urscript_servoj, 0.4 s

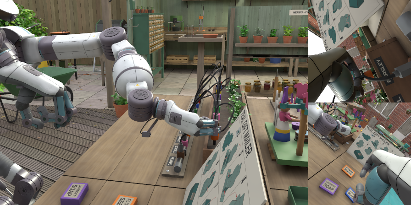R joints 133 86 -81 121 83 -70 27, 643 -422 236, 0 0 -100, 98 18 0, 10, tips 24 37 133, 26 80 135, 8 54 93. L joints 132 6 -116 74 13 -62 28, 1025 -89 150, 78 59 -21, -60 80 -1, 0, tips 22 -45 134, 27 -71 138, 9 -55 79. Torso joints 288. Base. Camera 1052 -1026 499, -23 93 -28, 97 23 -1
servoj([2.3203, 1.4998, -1.4151, 2.1075, 1.4452, -1.2187, 0.4628]) # right
rq_move(234) # right
set_thumb([0.024, 0.037, 0.133]) # right
set_index([0.026, 0.080, 0.135]) # right
set_middle([0.008, 0.054, 0.093]) # right
servoj([2.3112, 0.1059, -2.0248, 1.2988, 0.2262, -1.0848, 0.4869]) # left
rq_move(255) # left
set_thumb([0.022, -0.045, 0.134]) # left
set_index([0.027, -0.071, 0.138]) # left
set_middle([0.009, -0.055, 0.079]) # left
set_torso([0.288])
set_base([0.000, 0.000, 0.0000])

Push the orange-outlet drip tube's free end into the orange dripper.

servoj([2.3210, 1.5006, -1.4146, 2.1084, 1.4457, -1.2191, 0.4629]) # right
set_thumb([0.024, 0.036, 0.133]) # right
set_index([0.026, 0.079, 0.135]) # right
servoj([2.3249, 0.1134, -2.0153, 1.3110, 0.2407, -1.0877, 0.4667]) # left
rq_move(237) # left
set_thumb([0.025, -0.037, 0.133]) # left
set_index([0.026, -0.079, 0.135]) # left
set_middle([0.008, -0.055, 0.091]) # left
